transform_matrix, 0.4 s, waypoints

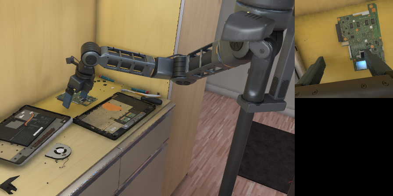R 763 -417 807, 23 -23 -95, -70 -71 1, 94. Camera 863 803 1467, -28 -84 -46, -96 26 10
matrix: 0.674 -0.704 0.226 0.763 -0.665 -0.711 -0.231 -0.417 0.323 0.006 -0.946 0.807; gripper: 0.094

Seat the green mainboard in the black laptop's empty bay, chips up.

matrix: 0.677 -0.697 0.235 0.756 -0.658 -0.717 -0.232 -0.430 0.330 0.003 -0.944 0.809
